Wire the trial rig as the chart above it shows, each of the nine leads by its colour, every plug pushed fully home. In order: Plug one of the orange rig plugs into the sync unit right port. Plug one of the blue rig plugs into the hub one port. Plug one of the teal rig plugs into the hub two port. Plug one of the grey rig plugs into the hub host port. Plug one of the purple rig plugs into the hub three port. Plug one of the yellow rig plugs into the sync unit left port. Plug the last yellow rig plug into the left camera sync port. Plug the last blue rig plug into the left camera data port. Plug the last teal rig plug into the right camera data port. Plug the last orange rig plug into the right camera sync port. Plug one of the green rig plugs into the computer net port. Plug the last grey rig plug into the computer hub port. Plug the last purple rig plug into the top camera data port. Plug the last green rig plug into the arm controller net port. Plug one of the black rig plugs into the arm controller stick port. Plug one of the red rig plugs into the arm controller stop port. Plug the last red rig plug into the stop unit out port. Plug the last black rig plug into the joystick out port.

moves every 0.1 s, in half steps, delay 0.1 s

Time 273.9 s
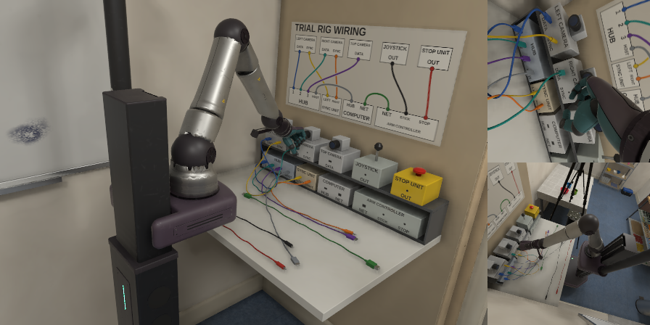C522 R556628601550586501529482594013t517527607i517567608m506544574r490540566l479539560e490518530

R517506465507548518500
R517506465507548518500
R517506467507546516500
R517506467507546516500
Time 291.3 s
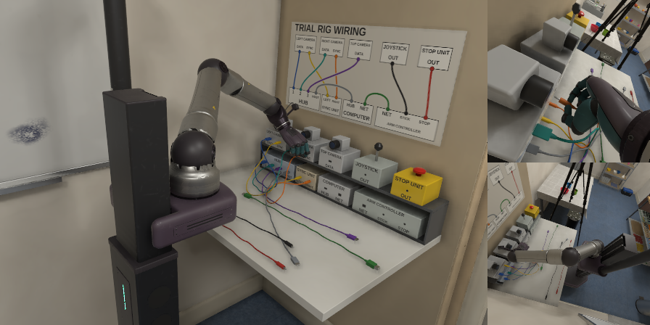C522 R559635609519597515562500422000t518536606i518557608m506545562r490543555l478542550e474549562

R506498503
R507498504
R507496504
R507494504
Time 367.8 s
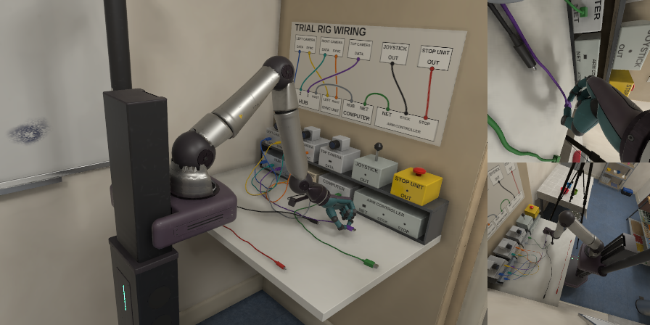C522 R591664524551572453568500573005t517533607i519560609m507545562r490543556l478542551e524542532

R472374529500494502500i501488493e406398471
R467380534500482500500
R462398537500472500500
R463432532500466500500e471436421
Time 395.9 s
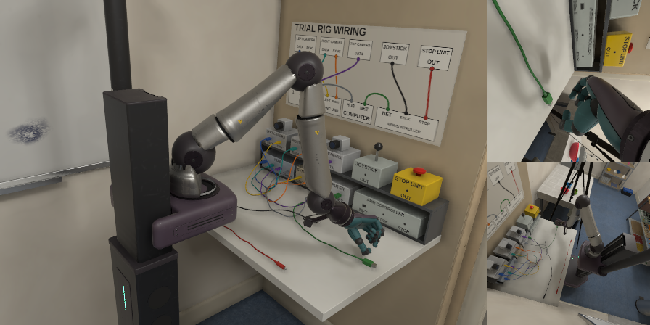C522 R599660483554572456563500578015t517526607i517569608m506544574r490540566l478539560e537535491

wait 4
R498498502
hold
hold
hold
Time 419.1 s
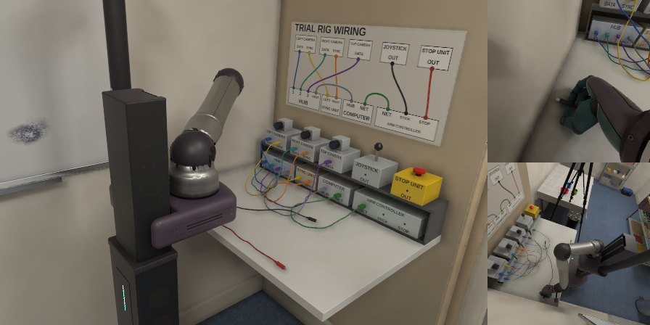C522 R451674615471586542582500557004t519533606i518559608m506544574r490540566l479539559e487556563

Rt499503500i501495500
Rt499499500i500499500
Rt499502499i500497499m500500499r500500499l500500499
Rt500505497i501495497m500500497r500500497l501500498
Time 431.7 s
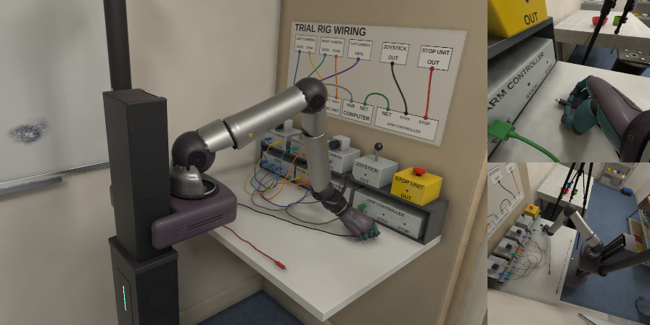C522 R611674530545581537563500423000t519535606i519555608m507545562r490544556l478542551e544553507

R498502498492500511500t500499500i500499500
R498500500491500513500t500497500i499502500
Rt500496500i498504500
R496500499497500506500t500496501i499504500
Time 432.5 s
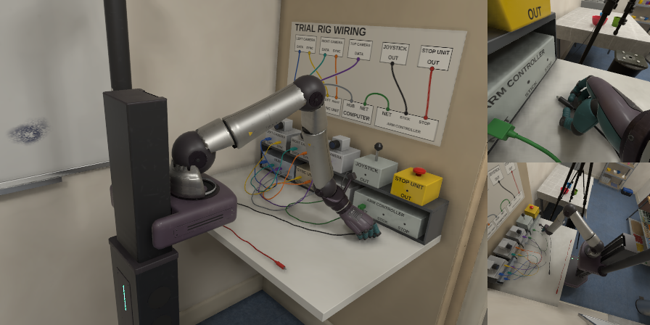C522 R610674530540586533563500422007t519530607i518560607m507545562r490544556l478542551e543552509

Rt498505500i500497501m500498512r500497510l501497509
Rt499504501i500496501
hold
Rt500503500i501495500
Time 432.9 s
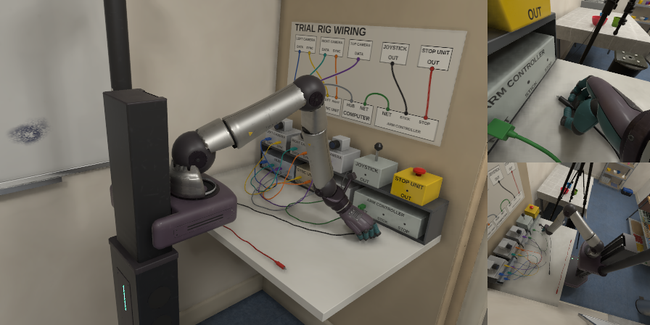C522 R610674530540586533563500422003t518533606i518559608m507543571r490541563l479539557e543552509

Rt500500499i500498499
Rt501503498i501497498m500500498r500500498l500500498
Rt501505497i501495496m500500497r500500497
Rt500503498i500497498m500500497l501500497
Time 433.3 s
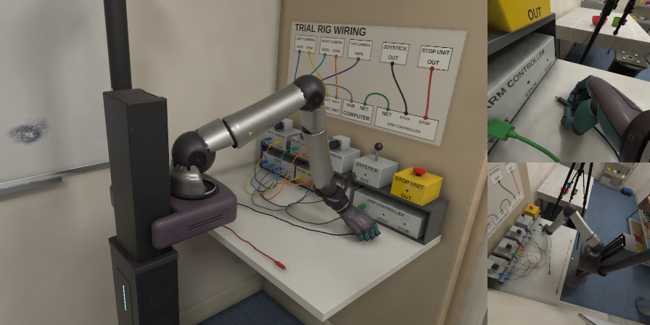C522 R610674530540586533563500422002t518533606i518557608m507543574r490541566l479539559e543552509

Rt500501499i500499499m500500497r500500497
Rm500500497r500500497l501500498
Rm500500497l500500498
Rt500501500i501497499m500500497r500501498
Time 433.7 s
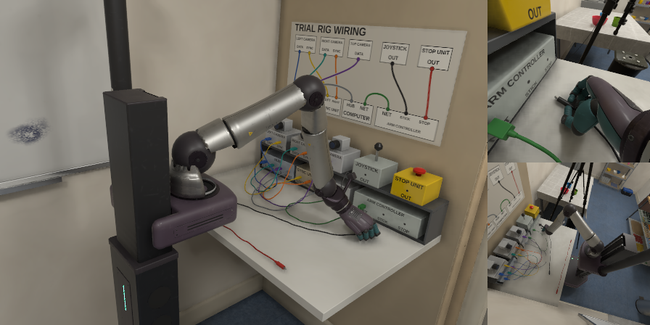C522 R610674530540586533563500423001t518534605i519557607m507544570r490541562l479539556e543552509

hold
Rl500501499
hold
hold
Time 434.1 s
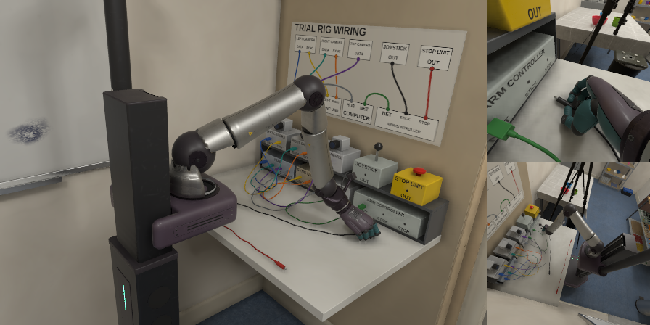C522 R610674530540586533563500422001t518534606i519557608m507544567r490541560l479540554e543552509

hold
hold
R498500500
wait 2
Ri500498499
R498498500t500501500i500499500
Rt500499500i500501500
Rt500496501i500504500
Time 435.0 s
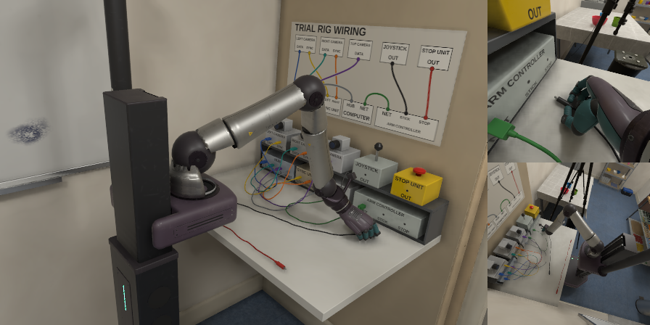C522 R610674530540586533563500422001t518534606i519557608m507544567r490541560l479540554e543552509

Rt500495501i500505500
R498498500t500496500
Rt500497500
Rt500498499
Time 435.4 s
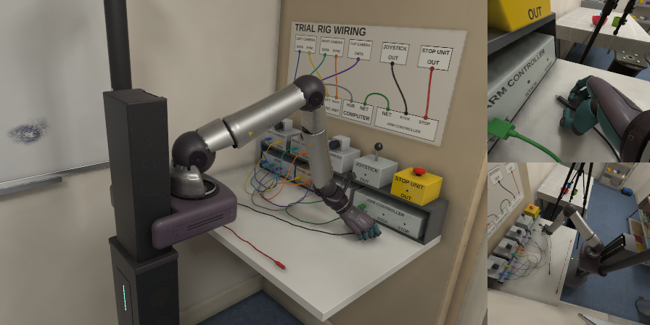C522 R610674530540586533563500422008t518529606i519562608m507544567r490541560l479540554e543551509

Rt500500499i500501500
Rt500502500i499501500m500500504r500500502l500500502
R500498500500502500500i499501500m500500506
R502498500500512500500i499501500
R506498503500522500500r500500502l500500502
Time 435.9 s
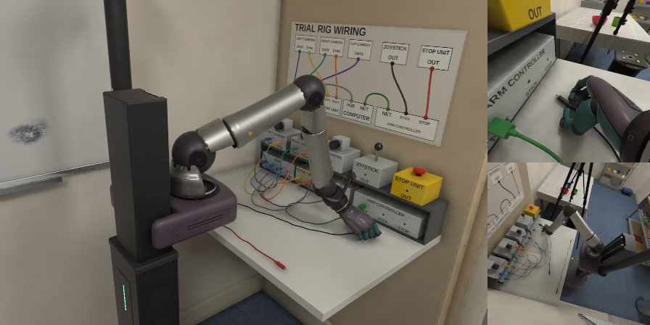C522 R610674530540586533563500422008t518530606i518563608m507543570r490541561l479540555e543551509

R507500504500530500500m500500502
R507500504500532500500r500500502l500500502
Rt499500500r500500502
R500502500
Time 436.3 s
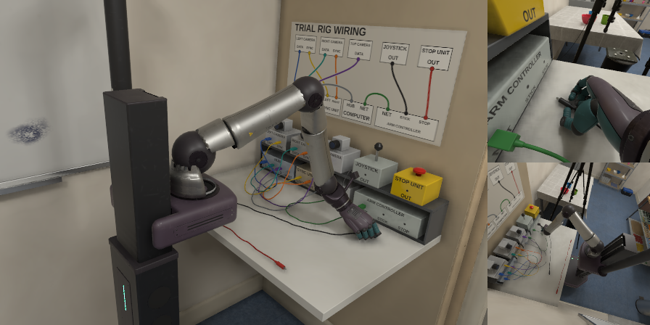C522 R611674531544586527552500415008t518531606i518564608m507543573r490541563l478540557e543553511

Rr500499501l500499501
R498500500500502500500r500499501
hold
Rt500505500i500495500l501500501
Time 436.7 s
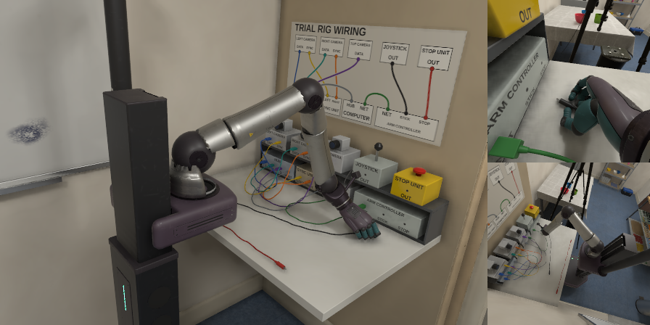C522 R612674531545586525547500412008t517531606i518563608m507543574r490541565l478539559e543554512

Rr500500501
hold
Ri501495500
Rt500499499i500498499
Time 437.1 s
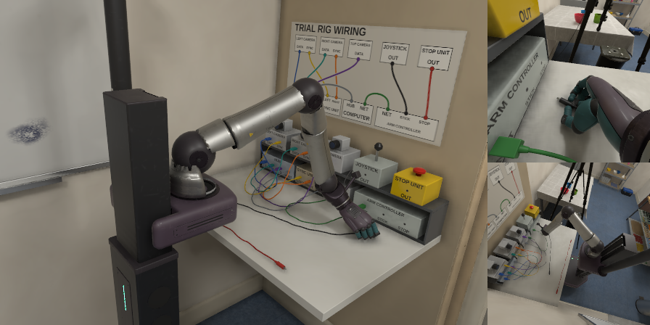C522 R612674531545586524547500412002t518535606i518560608m507543574r490540566l479539560e543554512

Rt500501498i500497498m500500498r500500498l500500498
Rt501504497i501496497m500500497r500500497
Rt501504499l501500497
Rt500501500i500498500m500500497r500500497
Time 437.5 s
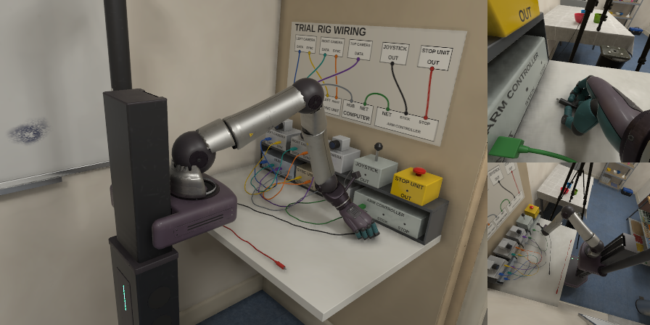C522 R612674531545586524547500412001t518534605i518558607m507543572r490540564l479539558e543554512

Rm500500497r500500497l500500498
Rt500501500m500500497l500500498
Rt500502499i500497499r499501498l500500498
hold
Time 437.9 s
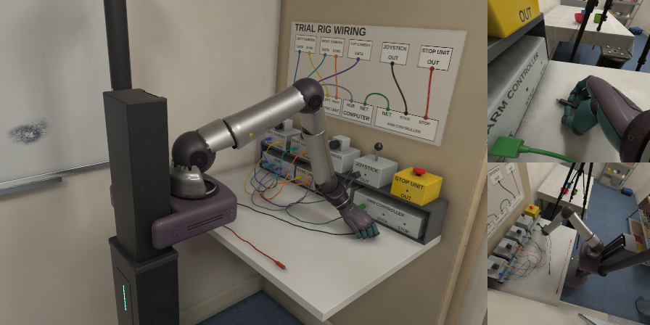C522 R612674531545586524547500412001t518534606i518558607m507543568r491540561l479539556e543554512

hold
hold
hold
R498490498t501503499i501496498l500501500
R500480498t501507498i502493497m500501499r500501499l500501499
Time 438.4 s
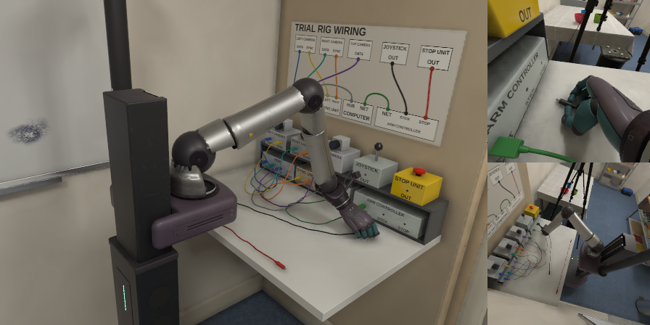C522 R612674531545586524547500412001t518535606i518557607m507543568r490541560l479539555e543554512

R502466500500498500500t501511495i502490494m500501498r500501498
R505456505500494500500m500500497r500501497l500501498
R517452516500486500500i501489494m500500497l500501498
R528454524500478500500r500501498l500501498
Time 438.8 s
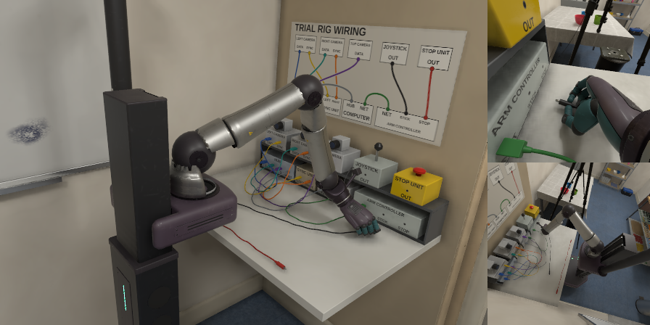C522 R612670531545586525548500412000t517536606i519557607m507544566r490542558l478541553e542551511

R531466527500476500500m500501498
R530480524500476500500t502511495r500501499
R522490521500482500500
R518496514500486500500
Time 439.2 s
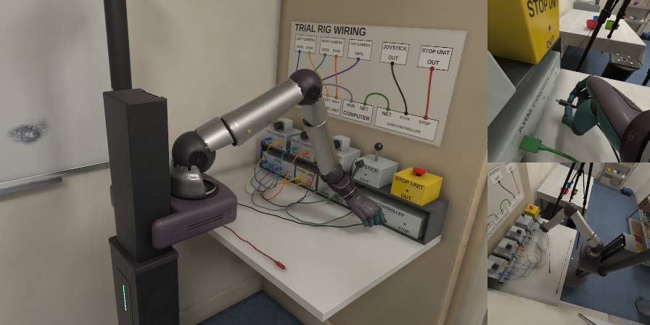C522 R616665535542586530558500418000t517536606i518556608m507545563r490543557l478542551e541548510

R511496508
R506498503
hold
hold
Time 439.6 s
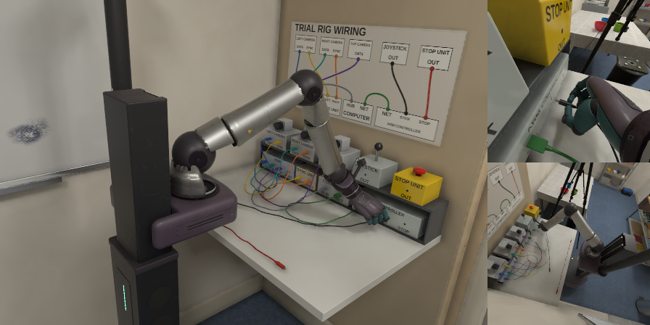C522 R619664537540586532563500422000t517536606i518557608m507545563r490543556l478542551e541548509

hold
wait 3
R502498500495502507500
R504500503489504512500
R507500505489504512500
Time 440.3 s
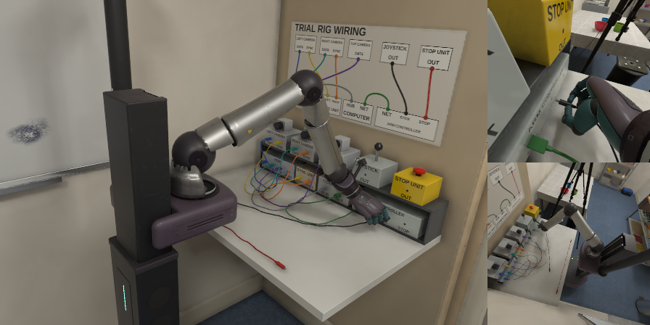C522 R619664537539587531562500422000t517536606i519557608m507545563r490543556l478542551e541548509

R507500507
R507498505
R505498505
R505496505
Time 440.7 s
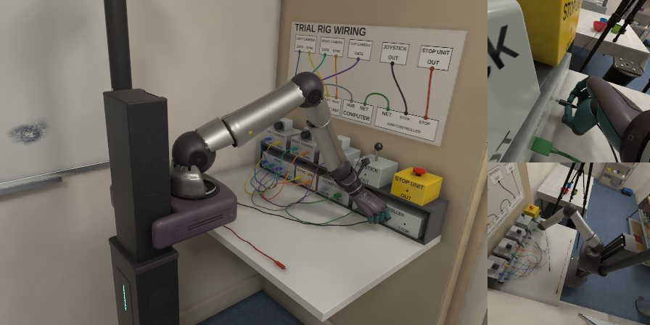C522 R620665538535590527561500421000t517536606i519557608m507545563r490543556l478542551e542550510

R505496505
hold
hold
Rt503513493i503487492
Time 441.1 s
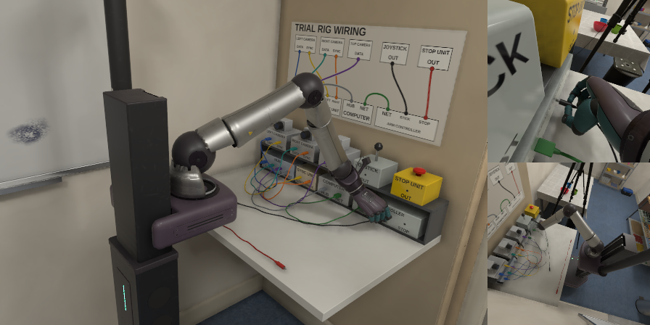C522 R621664539535590527561500421000t517536606i519556608m507545563r490543556l478542551e542550510

Rt503515491i503485490
Rt503517490i504483488
Rt503520488i504481486
Rt504523485i505479483
